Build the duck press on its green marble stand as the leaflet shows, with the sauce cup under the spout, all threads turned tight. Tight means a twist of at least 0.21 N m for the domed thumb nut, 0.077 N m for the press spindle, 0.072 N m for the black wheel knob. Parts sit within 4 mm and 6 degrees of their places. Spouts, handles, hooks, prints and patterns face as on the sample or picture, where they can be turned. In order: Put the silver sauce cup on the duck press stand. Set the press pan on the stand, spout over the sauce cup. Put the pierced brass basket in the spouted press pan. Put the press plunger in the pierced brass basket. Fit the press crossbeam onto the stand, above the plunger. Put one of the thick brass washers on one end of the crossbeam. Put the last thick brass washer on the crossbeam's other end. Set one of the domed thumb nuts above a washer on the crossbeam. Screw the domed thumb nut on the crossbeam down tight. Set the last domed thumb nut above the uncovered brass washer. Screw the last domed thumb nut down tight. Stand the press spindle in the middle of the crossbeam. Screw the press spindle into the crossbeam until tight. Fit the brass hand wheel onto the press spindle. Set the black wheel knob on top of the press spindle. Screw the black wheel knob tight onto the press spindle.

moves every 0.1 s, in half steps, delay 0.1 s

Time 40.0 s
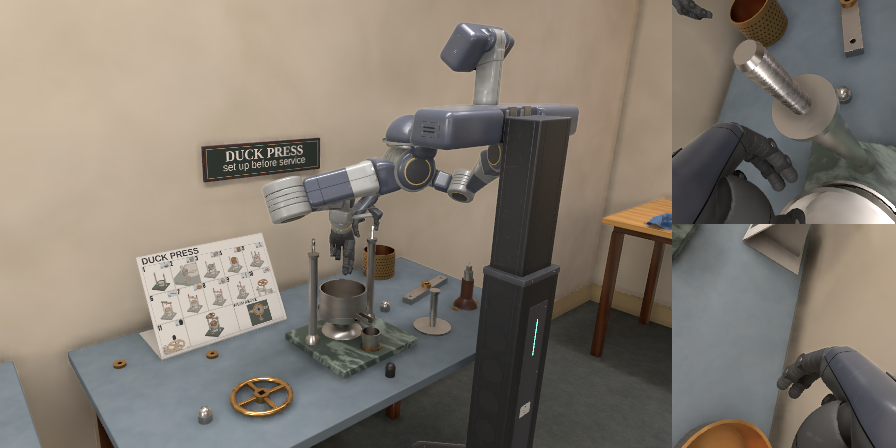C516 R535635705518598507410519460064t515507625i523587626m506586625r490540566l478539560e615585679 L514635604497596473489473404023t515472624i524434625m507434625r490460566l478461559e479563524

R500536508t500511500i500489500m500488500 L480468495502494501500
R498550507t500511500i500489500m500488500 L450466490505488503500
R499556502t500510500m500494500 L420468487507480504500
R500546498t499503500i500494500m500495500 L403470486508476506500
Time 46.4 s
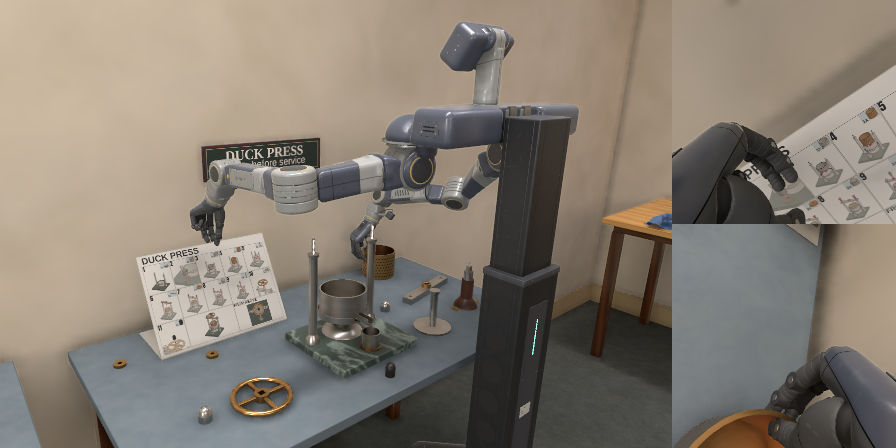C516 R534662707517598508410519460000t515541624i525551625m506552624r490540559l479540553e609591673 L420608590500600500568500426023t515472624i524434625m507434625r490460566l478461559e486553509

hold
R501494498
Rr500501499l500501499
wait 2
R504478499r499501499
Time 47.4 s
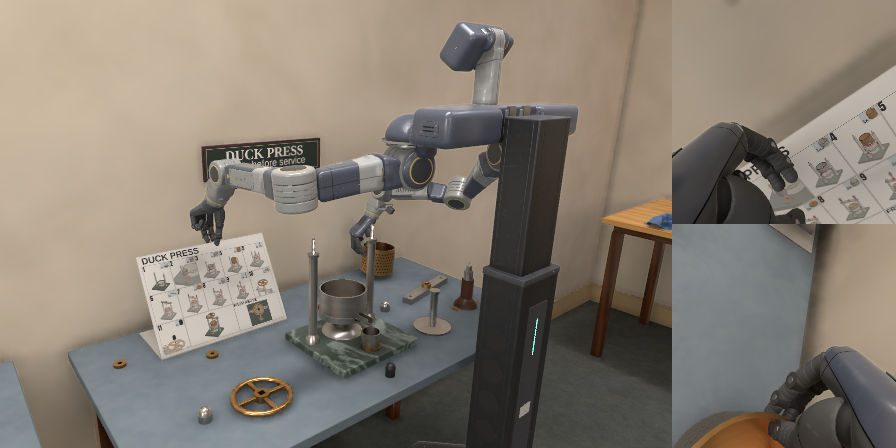C516 R533655706516598507410518461000t515541624i525551625m506553624r490542556l478542551e612591674 L420608590500600499568500426023t515472624i524434625m507434625r490460566l478461559e486553509

R452442442504514499500e487490505
R453456446504514499500e480490501
R461468454503512497500e477490500
R477476473501508498500
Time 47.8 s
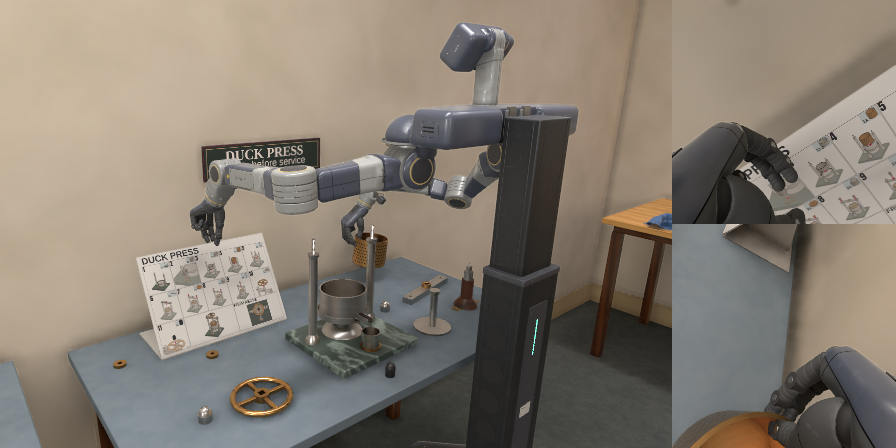C516 R525644696516598508406517469000t515541624i525551625m506553624r490542556l478542551e611590675 L420608590500600500568500426023t515472624i524434625m507434625r490460566l478461559e486553509

R493484489
R502490500501502498500i493479489r500501500
hold
hold
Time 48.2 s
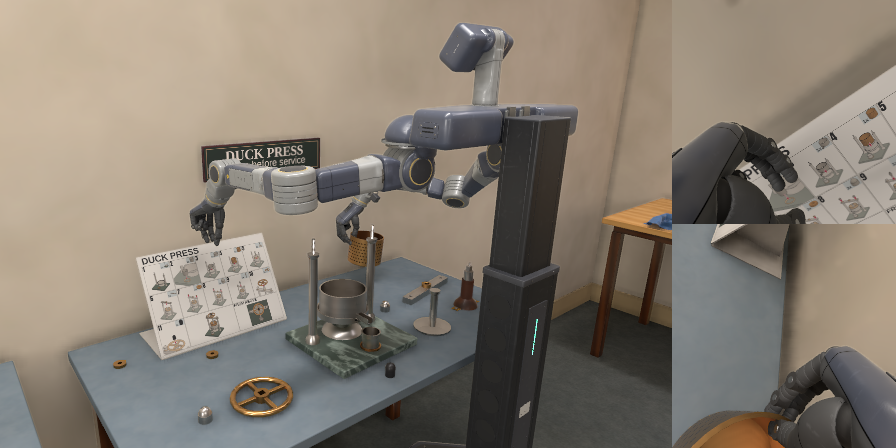C516 R520641691516598508405518475000t515541624i525551625m506553624r490542556l478542551e610589675 L420608590500600500568500426023t515472624i524434625m507434625r490460566l478461559e486553509

hold
R501494498501500496500
hold
B498501500
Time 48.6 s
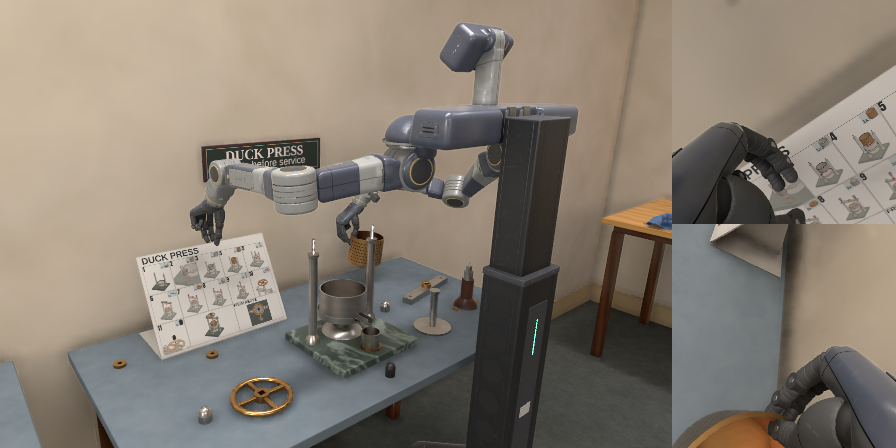C516 R520641691517598508405518475000t515541624i524552625m506553624r490543556l478542551e609589675 L420608590500600499568500426023t515472624i524434625m507434625r490460566l478461559e486553509

B489504500
B476509500
B464514500
B454517500
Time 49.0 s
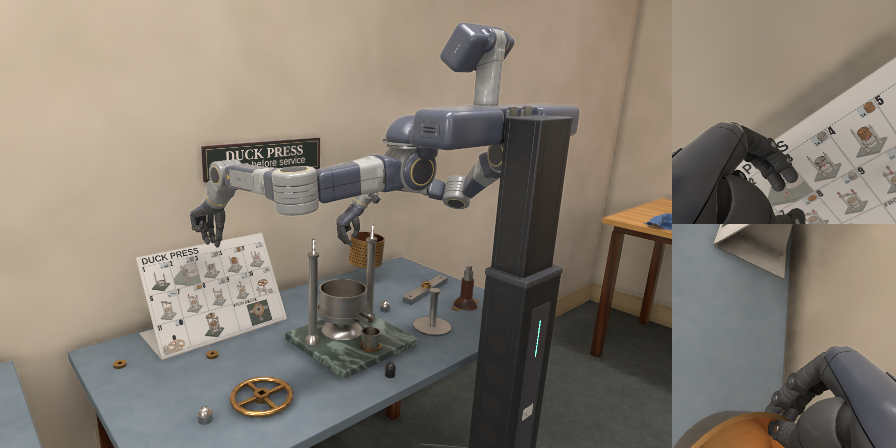C516 R521641689517598507405518475000t515541624i524551625m506553624r490543556l478542551e611589670 L421608588500600499567499426023t515472624i524434625m507434625r490460566l478461559e487553503

B447519500
B444520500
B444521500
Ri494478488 B446520500
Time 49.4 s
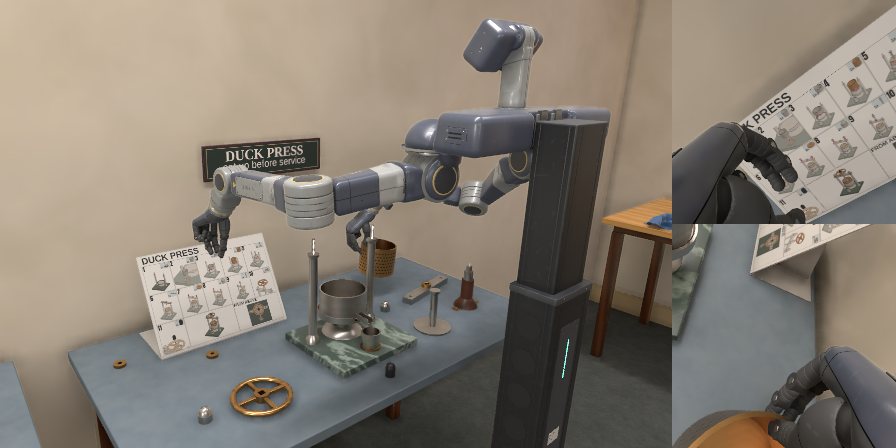C516 R530640663517598508405518475000t515541624i524551625m506553624r490543556l478542551e619589647 L430607562500600500568500426023t515472624i524434625m507434625r490460566l478461559e495553480

B451518500
B459515500
B470511500
B482507500
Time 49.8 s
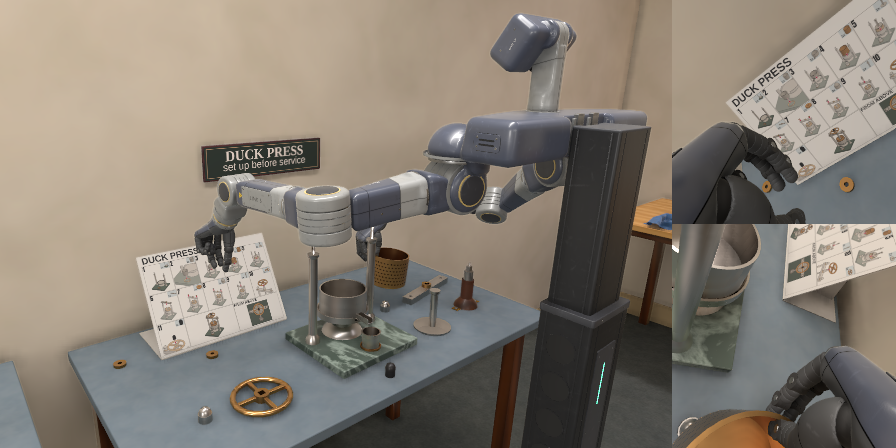C516 R537640641517598508405518475000t515541624i523552625m506553624r490543556l478542551e626589625 L437608540500600500568500426023t515472624i524434625m507434625r490460566l478461559e502553459

B493502500
hold
hold
hold
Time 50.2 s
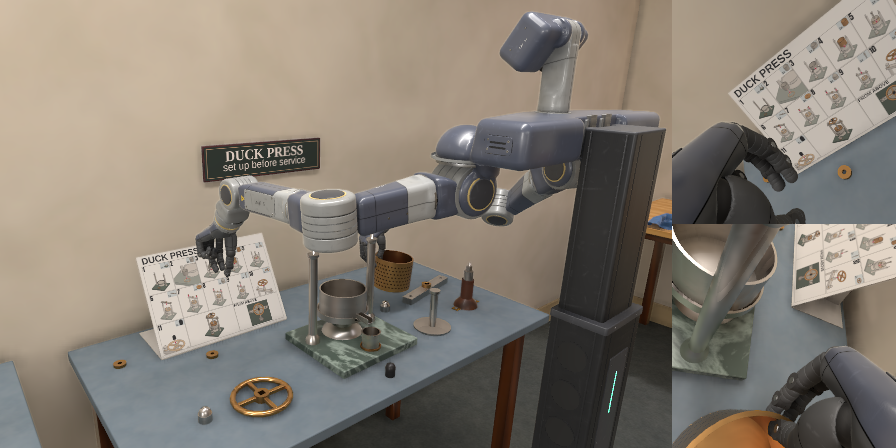C516 R539641637517598508405518475000t515541624i523552625m506553624r490543556l478542551e628589620 L439608536500600500568500426023t515472624i524434625m507434625r490460566l478461559e504553455

hold
hold
hold
hold
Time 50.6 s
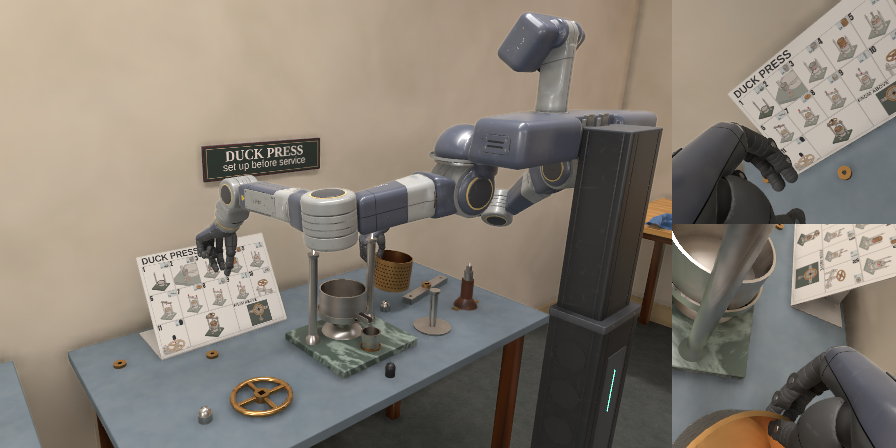C516 R539640637517598508405518475000t515541624i523552625m506553624r490543556l478542551e628589620 L439608535500600500568500426023t515472624i524434625m507434625r490460566l478461559e504553454

hold
hold
R503472495
R504446491
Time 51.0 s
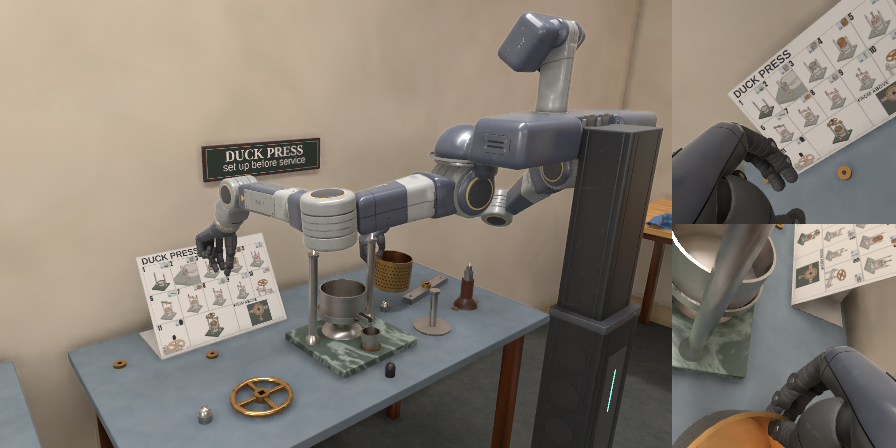C516 R539641637517598508405518475000t515541624i523552625m506553624r490543556l478542551e628589620 L439608536500600499568499426023t515472624i524434625m507434625r490460566l478461559e504553454

R504422491501502498500
R503406489501504498500
R503392487
R503388487501502496500e489450521
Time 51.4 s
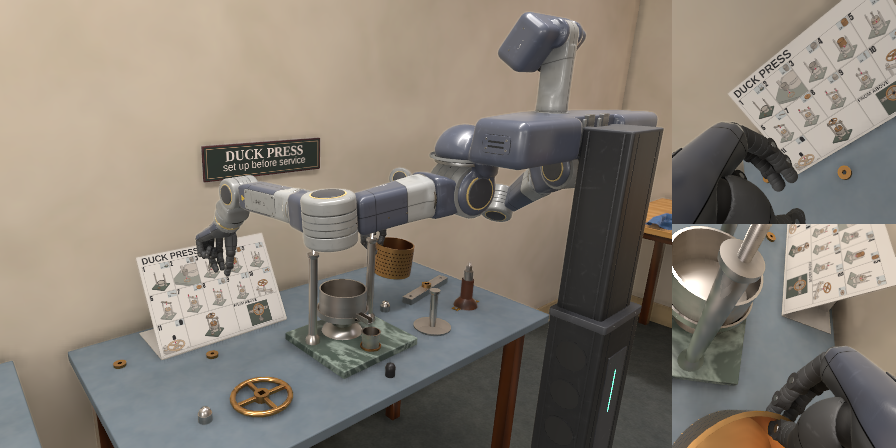C516 R539629636517598508405518476000t515541624i523552625m506553624r490543556l478542551e628585623 L439608536500600500568500426023t515472624i524434625m507434625r490460566l478461559e504553454

R503386487501502496500e485444520
R503386487501504496500e484444517
R502386485e479442514
R500386484501502498500e474438511
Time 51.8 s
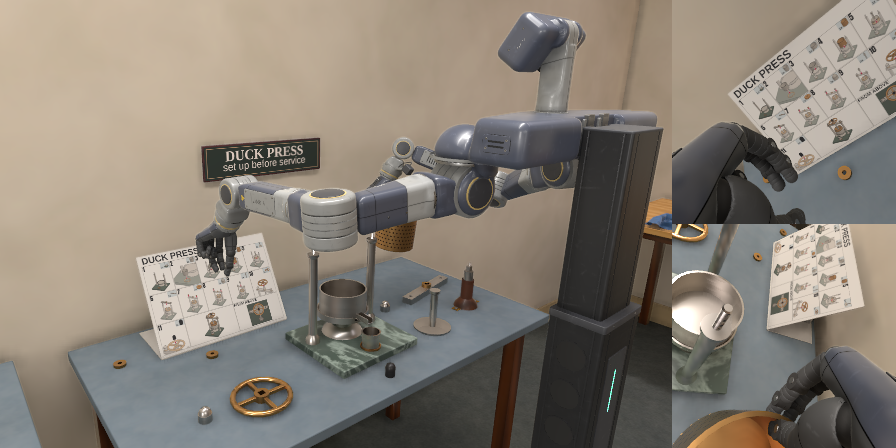C516 R539602633517598508404518479000t515541624i523552625m506553624r490543556l478542551e626575627 L439608536500600499568500426023t515472624i524434625m507434625r490460566l478461559e504553454

R490390476501506498500t506540476i494477487e470436506
R478400464499512496500e460434498
R460418448499516496500e449444486
R444438436500520498500e438448477
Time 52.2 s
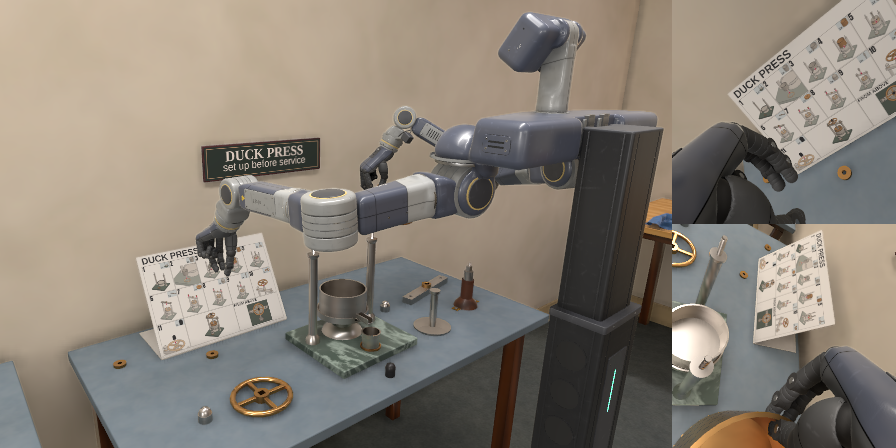C516 R536579627517598507403518484000t515541624i524551625m506553624r490543556l478542551e619562628 L439608536500600499568500426023t515472624i524434625m507434625r490460566l478461559e504553454

R434458428500524498500e434456467
R431470425500526498500e429462458
R429480423499524496500e428470452 Le498500507
R425486426499524496500e429468442
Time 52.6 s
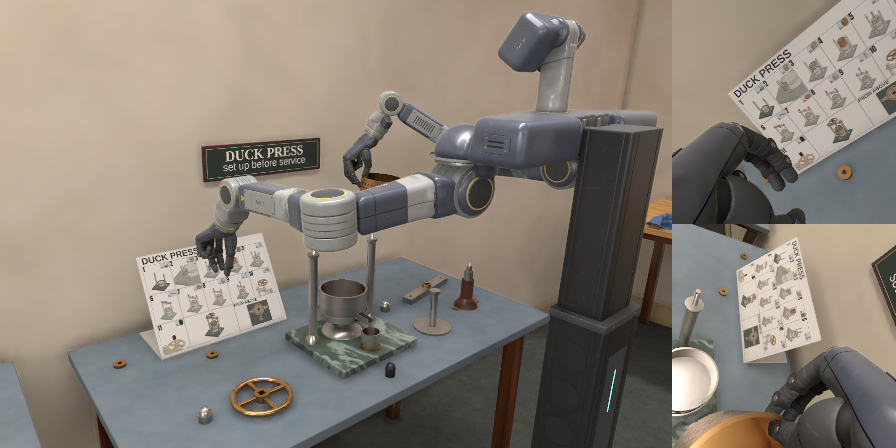C516 R522570612517598503402517500000t515541624i524551625m506553624r490543556l478542551e605553622 L439608536500600499568500426023t515472624i524434625m507434625r490460566l478461559e504553454

R422496431499522496500e429474434
R424508437500518498500e435478430 Le497498503
R438540450500512498500e452500442
R454570466499508496500e469524460 Le498502507
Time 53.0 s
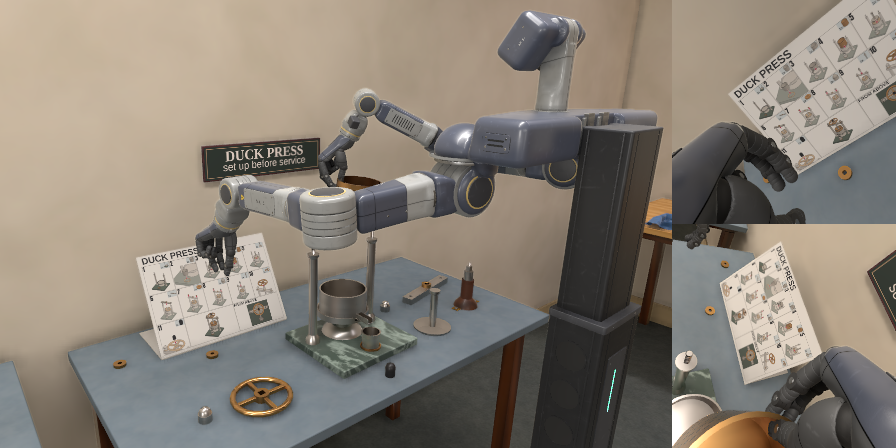C516 R504570596518598499403518516000t515541624i524551625m506553624r490543556l478542551e590547608 L439608536500600500568500426023t515472624i524434625m507434625r490460566l478461559e504552454

R477592483499506496500
R495602495
R504606501
R506602500e515554502
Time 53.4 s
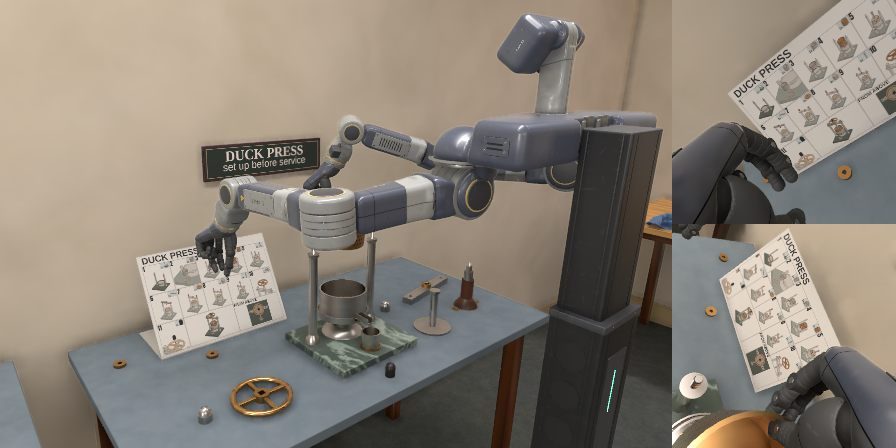C516 R496587591519598497404519521000t515541624i524551625m506553624r490543556l478542551e587556602 L439608536500600500568500426023t515472624i524434625m507434625r490460566l478461559e504552454

R506588499e512544497
R504570499e508534492
R504550499e506520490
R504532499e504512491
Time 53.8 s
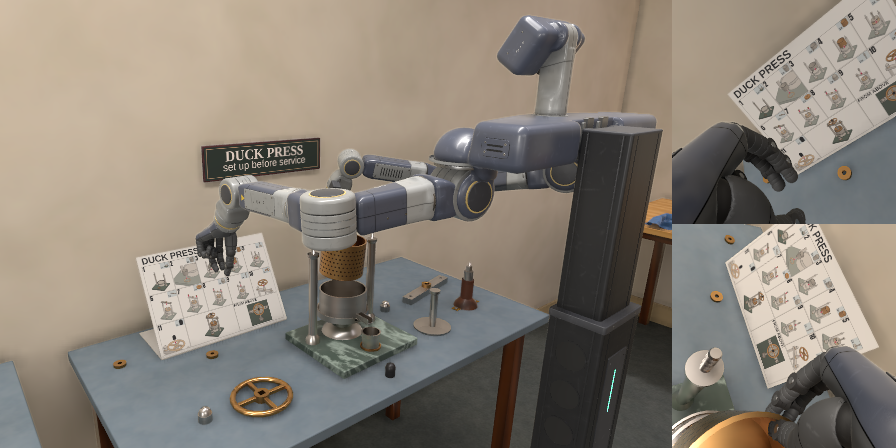C516 R497611591518598498404518521000t515541624i524551625m506553624r490543556l478542551e589567603 L439608536500600500567500426023t515472624i524434625m507434625r490460566l478461559e504553454

R504512499e502502491
Re498494492
hold
hold
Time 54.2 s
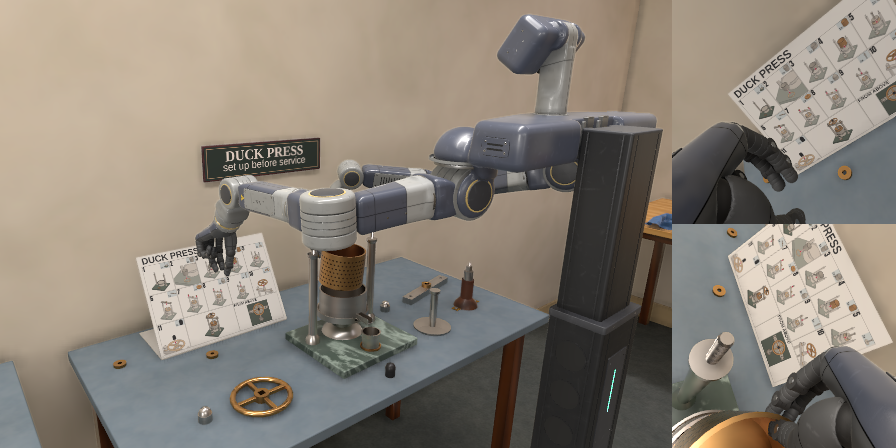C516 R497616591518598498404518521000t515541624i524551625m506553624r490543556l478542551e590569603 L439608536500600500568500426023t515472624i524434625m507434625r490460566l478461559e504553454

R504492499498500499500
hold
R504494501499500494500
R504496501498500490500
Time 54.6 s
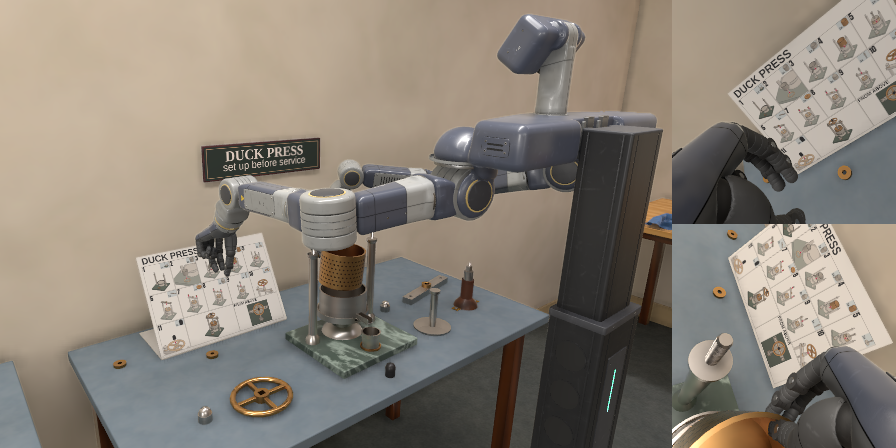C516 R496616591518598497404518520000t515541624i524551625m506553624r490543556l478542551e590569603 L439608536500600500568500426023t515472624i524434625m507434625r490460566l478461559e504553454

R504498499497500488500
R505502497498500490500
R506504499500500492500
R506506500500500492500
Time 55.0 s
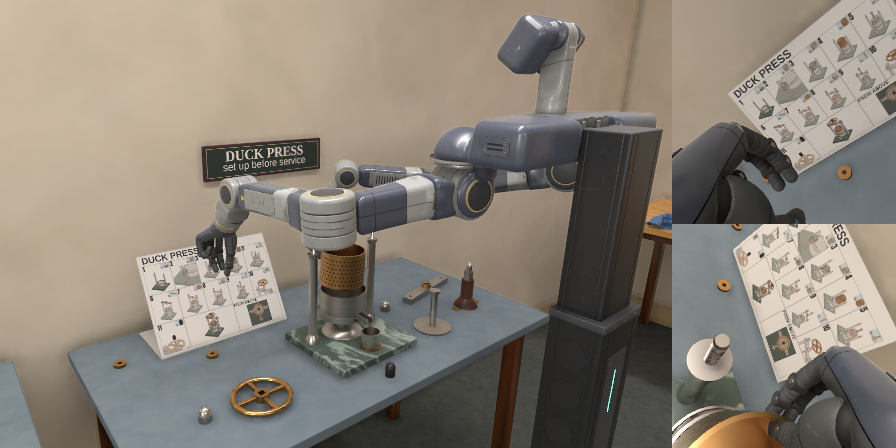C516 R497618591523597495405524520000t515541624i524551625m506553624r490543556l478542551e588568600 L439608536500600500568500426023t515472624i524434625m507434625r490460566l478461559e504553454

R504504501
R506504499499500496500
R505504497
R506504499
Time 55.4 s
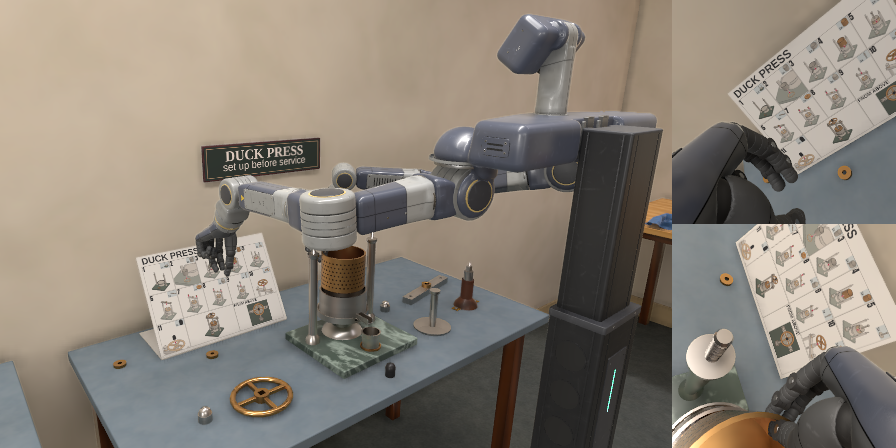C516 R497620591526596495406526520000t515541624i524551625m506553624r490543556l478542551e587568598 L439608536500600500568500426023t515472624i524434625m507434625r490460566l478461559e504553454

R504504499t506539476i494476486
R504504499
R506502499
hold
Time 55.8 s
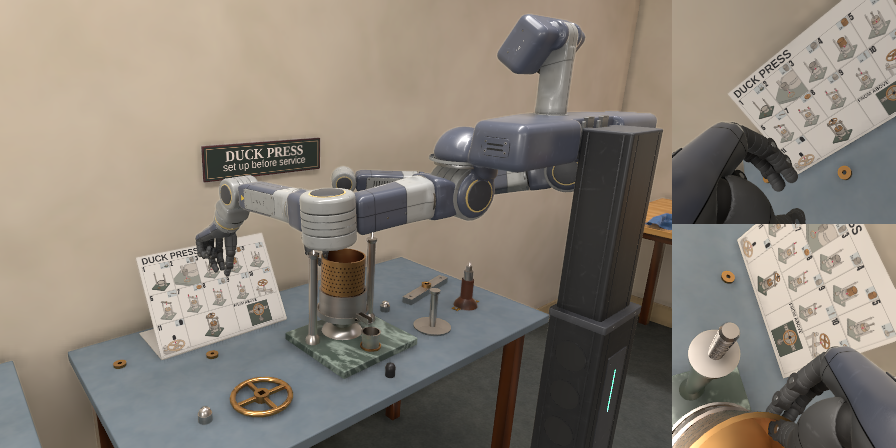C516 R497623591526596495406526520000t515541624i523551625m506553624r490543556l478542551e587569598 L439608536500600500568500426023t515472624i524434625m507434625r490460566l478461559e504553454

R506494500499500496500
hold
hold
hold
